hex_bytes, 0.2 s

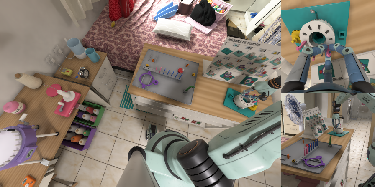R 744 620 234, 0 100 -2, -39 2 92, 4, tips 0 -10 146, 9 5 146, -8 5 146. Base. Camera 704, 0 93 36, 100 0 0

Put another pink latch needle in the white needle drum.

7FE800809800800800F828007E181284D81A81A7B381A81A800800800
